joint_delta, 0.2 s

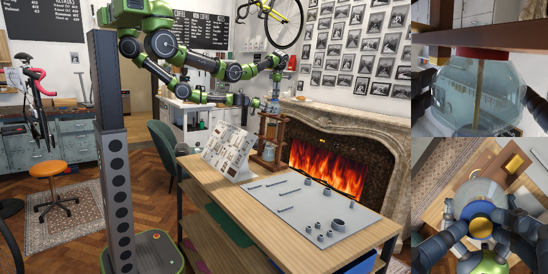R joints 3 67 43 28 -81 135, 833 -218 463, 1 -1 -100, -72 -69 0, 24, tips 0 -21 145, 12 20 146, -12 20 146. L joints -30 46 42 -72 -24 -23, 832 -217 383, 65 -73 -21, 75 67 0, 80, tips 0 48 145, 12 -49 146, -12 -48 146. Torso joints 796. Base. Camera -317 -1230 657, 51 80 -31, 85 -53 2

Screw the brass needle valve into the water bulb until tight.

R512550396583463332487t500509497i500492498m500492498 L500499502502500498485t500479498i500520499m500519499 B500500500
